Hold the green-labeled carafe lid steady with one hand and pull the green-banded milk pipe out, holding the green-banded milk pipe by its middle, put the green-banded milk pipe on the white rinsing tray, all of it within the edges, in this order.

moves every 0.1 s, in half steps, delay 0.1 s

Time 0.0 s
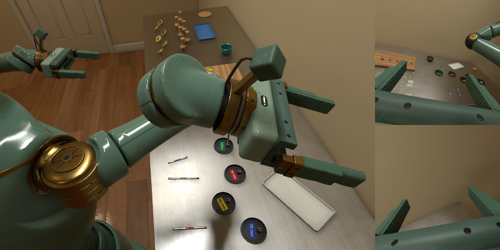C546 R544560300595529487487499401110e502591361 L418599416599510492492493401110e295612435

hold
R499498498498502501500
R496498498496508501500
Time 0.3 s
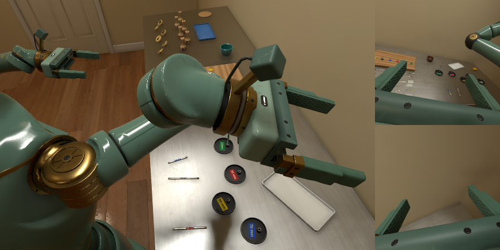C546 R544559300595529486486499401110e502591361 L418599416599510492492493401110e295612435

R493496498491516502500
R490494498485524504500 L499498498
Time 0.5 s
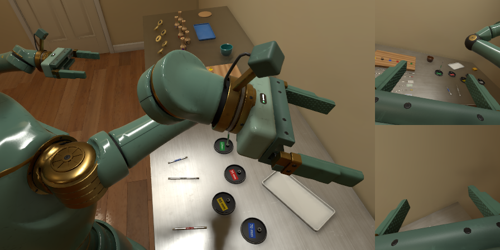C546 R544559300593529480480496402110e503595361 L418599416599510492492493401110e295612435

R487492497483530504500
R485490497481532505500
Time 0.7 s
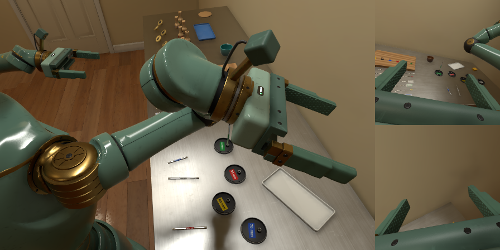C546 R542558300590529468470489405110e504600359 L418599416599510492492493401110e295612435

R485490497481532505500
R485490497481532505500
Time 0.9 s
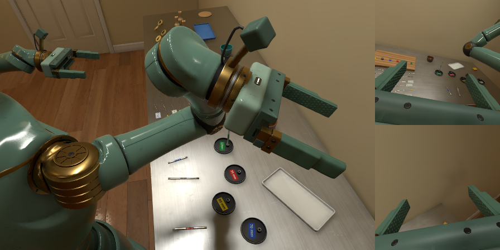C546 R541557300585528455459481411110e504605358 L418599416599510492492493401110e295612435

R486488499481532505500
R483488498481532505497
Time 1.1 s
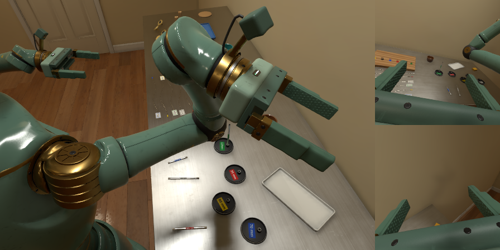C546 R539556300578526443449474418110e505609356 L418599416599510492492493401110e295612435

R482488500479532506500
R482488500478532505500
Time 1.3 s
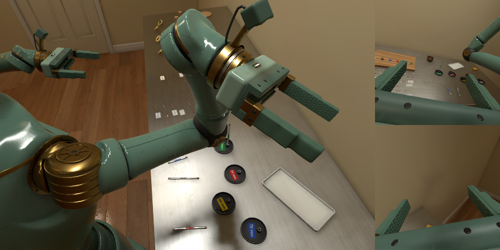C546 R537555300570523432440467427107e505612354 L418599416599510492492493401110e295612435

R482488500480534504500
R483488498481534505500e508522475
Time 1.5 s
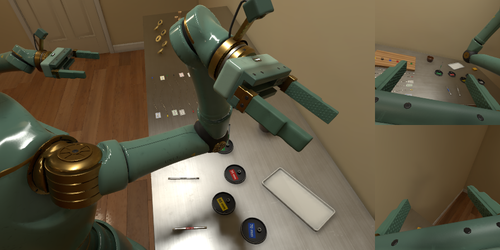C546 R535553300560518422432461438107e506615352 L418599416599510492492493401110e295612435

R483488501481532505500e508518475
R480488504481532505500e505518478
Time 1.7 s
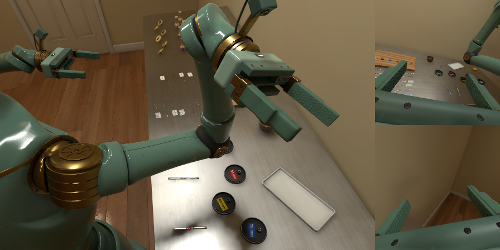C546 R533552300549513414426455450107e507617349 L418599416599510492492493401110e295612435

R478490505480532504500
R477492506478532502500
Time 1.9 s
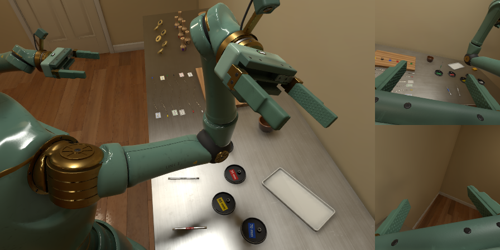C546 R531551301538507408421451463107e507619347 L418599416599510492492493401110e295611435

R474492509478532502500
R472494513480532501500
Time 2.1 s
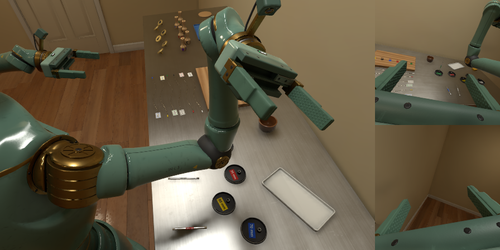C546 R528550302527500404418448477107e507622344 L418599416599510492492493401110e295612435

R471494516479532499500
R470496517477530498500
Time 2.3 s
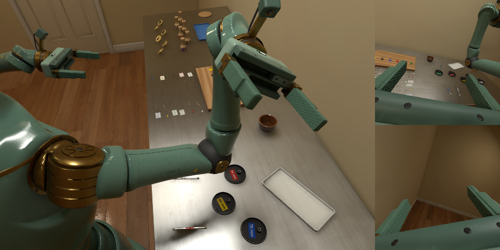C546 R525550304515492401416447492107e507625342 L418599416599510492492493401110e295612435

R470500520476530496500
R466500522476530496500
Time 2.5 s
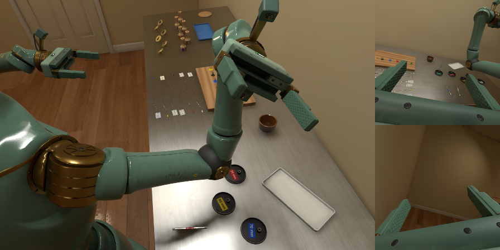C546 R521550306504482402415448506107e507628339 L418599416599510492492493401110e295612435

R465500523476530496500
R468500524479530496500
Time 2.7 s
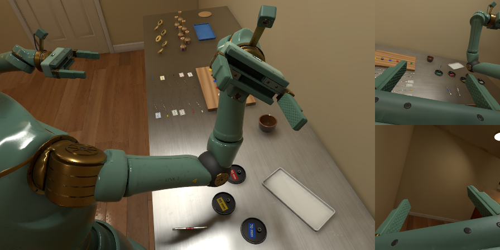C546 R518550309492473404416450521107e506631336 L418599416599510492492493401110e295611435

R468500524479530496500e501518466
R466502525476530496500
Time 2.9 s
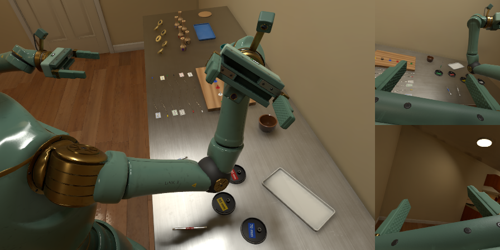C546 R514550312481466408418453534107e506632333 L418599416599510492492493401110e295611435

R466502525476532496500
R467500527476532496500
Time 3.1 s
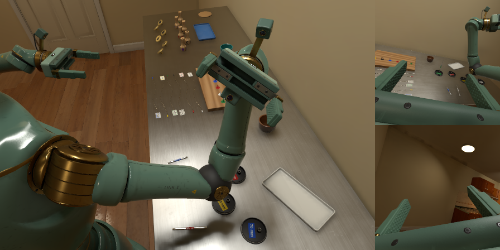C546 R511550315470458414423458547107e506635329 L418599416599510492492493401110e295611435

R469500528476530496500
R470502527478530495500
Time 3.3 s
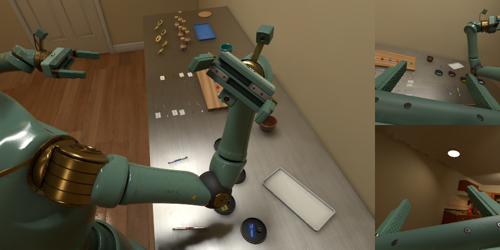C546 R507550318460450423428464560107e506636325 L418599416599510492492493401110e295611435

R470504527478530495500
R472504526478532495500
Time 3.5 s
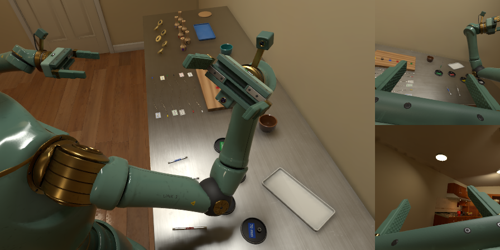C546 R504551321451445432435471570107e506638320 L418599416599510492492493401110e295611435

R473504524481532495500
R476504525482532494500e501500453
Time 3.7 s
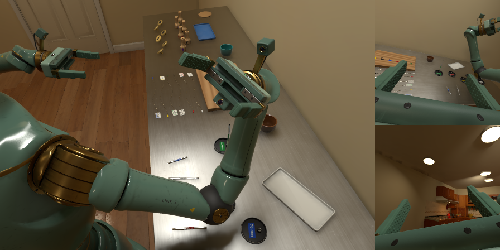C546 R501551324442441443444478580107e506638316 L418599416599510492492493401110e295611435

R478506523482534494500
R481506521482534494500
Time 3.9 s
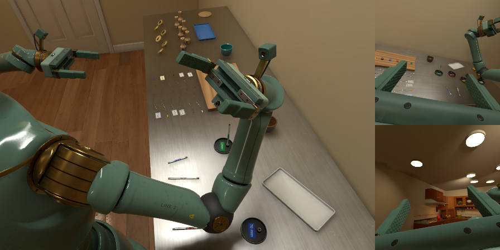C546 R499552327435439455454485588107e506638311 L418599416599510492492493401110e295612435

R484506521482534494500
R485508520484534493500
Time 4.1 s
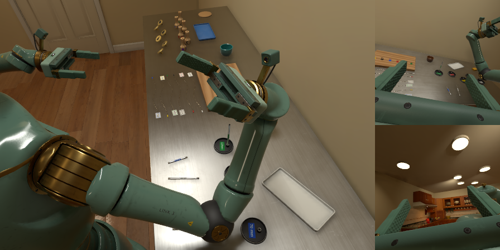C546 R497553329428438469466492594107e505638306 L418599416599510492492493401110e295612435

R485508520484534493500
R486508521484534493500
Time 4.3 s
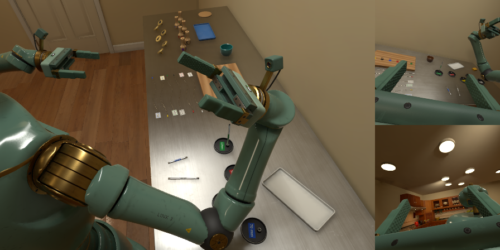C546 R495554332424438482478499598107e504638301 L418599416599510492492493401110e295612435

R486510521482534491500
R486510521482534491500
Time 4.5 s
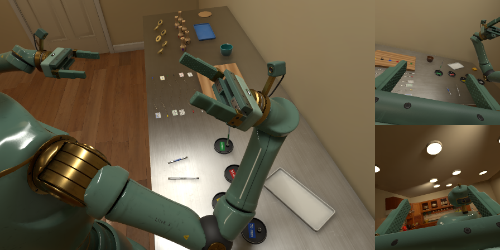C546 R494555334420440496491506599107e503638297 L418599416599510492492493401110e295612435

R492514522484532490500
R496522524484532490497
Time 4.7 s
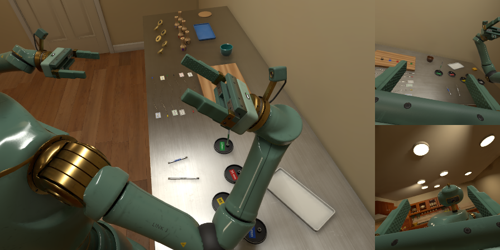C546 R493556337419443510504512599107e502638293 L418599416599510492492493401110e295612435

R500534526483532488500 L500500500
R507544528482530484500
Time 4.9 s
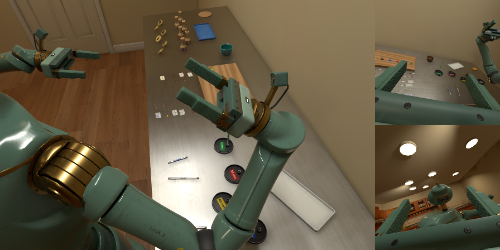C546 R493560340418447524516518597104e500639290 L418599416599510492492493401110e295612435

R513554528482528481500e492494471
R518562532482526478500
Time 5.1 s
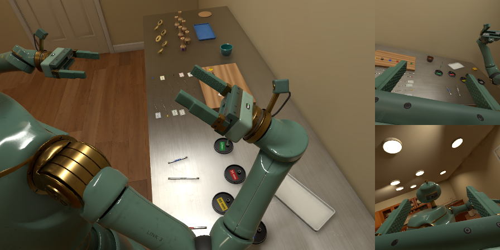C546 R495566343418455536528523593104e499639287 L418599416599510492492493401110e295612435

R524570532481524477500
R529580533481524474497
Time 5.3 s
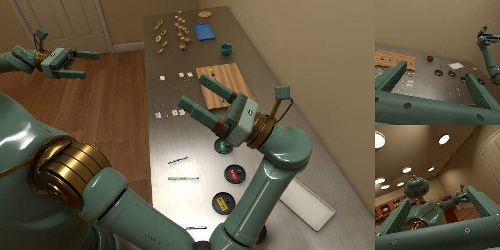C546 R497574346419464546539527588104e498638284 L418599416599510492492493401110e295612435

R532584533481522474500
R532586533480520472500
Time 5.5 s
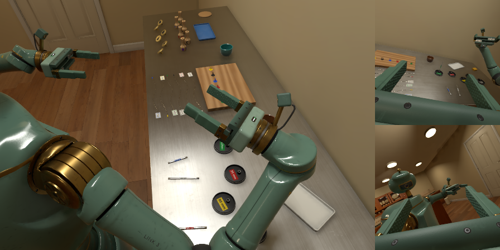C546 R501583350420475555549528583101e498638283 L418599416599510492492493401110e295612435

R533588535480520472500
R535588533480522472500
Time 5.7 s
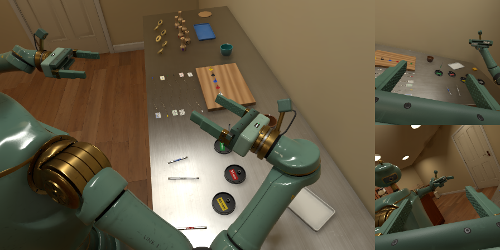C546 R505593354423488562557529577101e498636281 L418599416599510492492493401110e295612435

R537586532480522472500
R535588531480522472500
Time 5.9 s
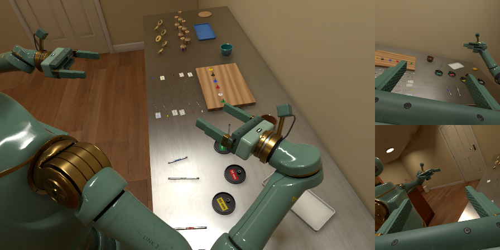C546 R509603358428500569566528569101e498635279 L418599416599510492492493401110e295612435

R535588531480522472500
R537586532480522475497
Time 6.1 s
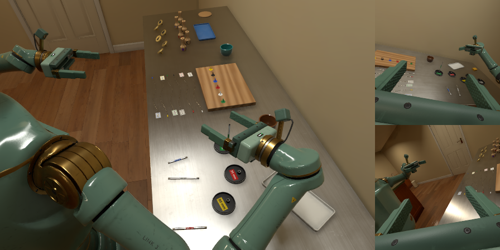C546 R513612361434512574575525562101e497634278 L418599416599510492492493401110e295612435

R537586532480522475500
R538590531480522472500
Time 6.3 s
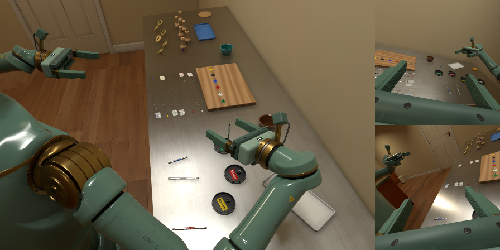C546 R517622365442524578581522554098e497634277 L418599416599510492492493401110e295612435

R537590532480522472500
R533590535481522474500
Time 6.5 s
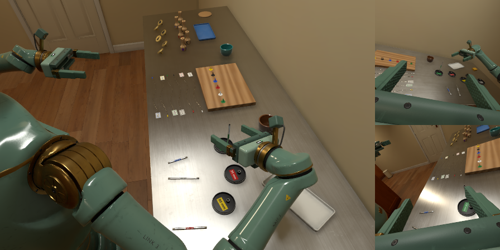C546 R521632368451535580587517546098e497634277 L418599416599510492492493401110e295612435

R529590536481522474500
R525592537483520475500
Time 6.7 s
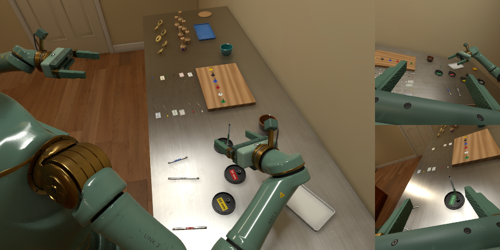C546 R525642372462545581592511538098e497635277 L418599416599510492492493401110e295612435

R515586537484518480500
R503580539486516483500
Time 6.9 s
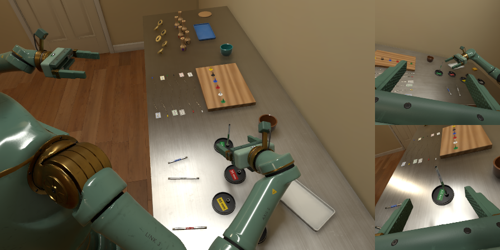C546 R527652376470553580595506531098e496636278 L418599416599510492493493401110e295612435

R497562534490512485500
R496540524495508491500
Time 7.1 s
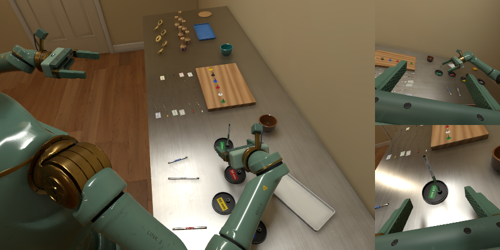C546 R527660380477557579596502527098e496638279 L418599416599510492493493401110e295612435

R496520514497506497500
R497506505499504498500
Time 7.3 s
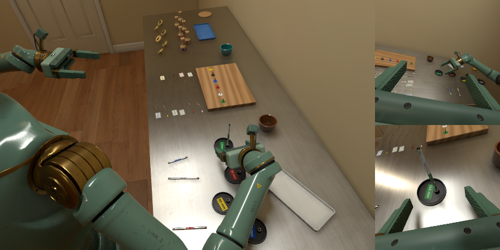C546 R526662382480558579597500525098e496638280 L418599416599510492492493401110e295612435

hold
hold
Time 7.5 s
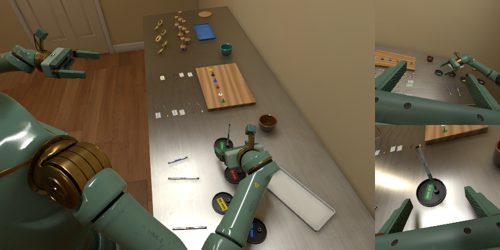C546 R526662382480559578597500524098e495639279 L418599416599510492492493401110e295612435

hold
hold
R494498505
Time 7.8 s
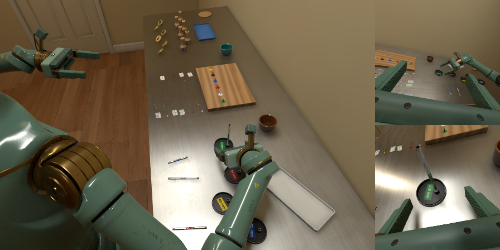C546 R526662382481559579597500524098e495639279 L418599416599510492492493401110e295612435

R487500513500498500497
R478502523
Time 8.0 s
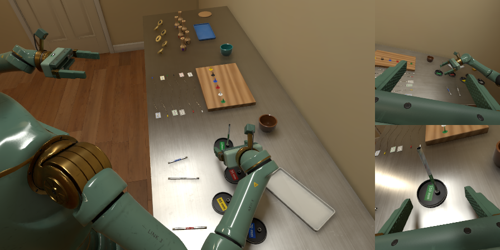C546 R525662383480559578597500525095e496639280 L418599416599510492492493401110e295612435

R471506531500500500491
R477512529
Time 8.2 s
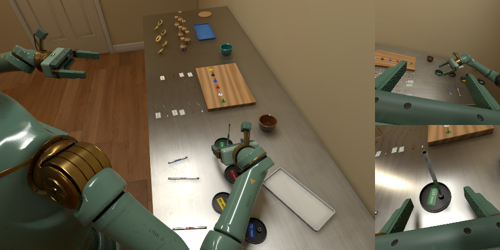C546 R522663387480559578597500525086e496640282 L418599416599510492492493401110e295612435

R486518521502500499497
R494516512
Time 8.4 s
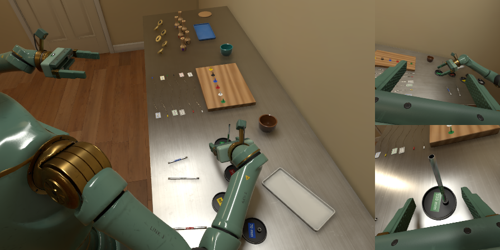C546 R520665389480559578597500525083e496641283 L418599416599510492492493401110e295612435

R498510507
hold
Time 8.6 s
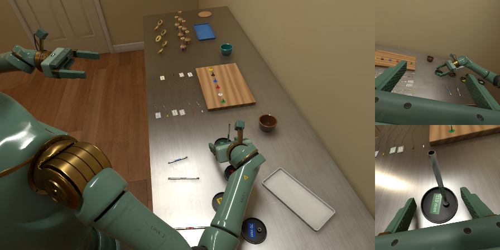C546 R520667390480559579597499525083e496642284 L418599416599510492492493401110e295612435

R498500501
R500500500500500500460
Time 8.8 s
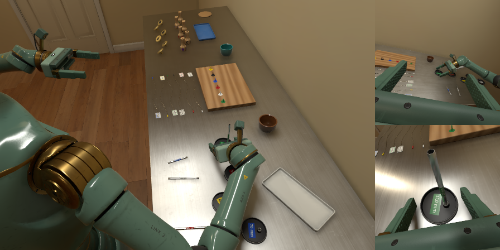C546 R520667390480559579597499525083e496642284 L418599416599510492492493401110e295612435

R500500500500500500460
R499498498500500500490
